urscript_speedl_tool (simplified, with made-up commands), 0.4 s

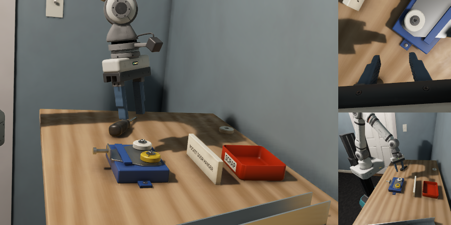R -58 252 1001, 19 98 -7, -55 5 -84, 50. Base. Camera 344, 2 24 97, 100 -10 0

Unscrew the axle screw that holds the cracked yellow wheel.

speedl(in_tool([0.095, 0.061, 0.017, -0.31, -0.07, 1.79]), a=5)
rq_move(140)
set_base([0.000, 0.000, 0.000])
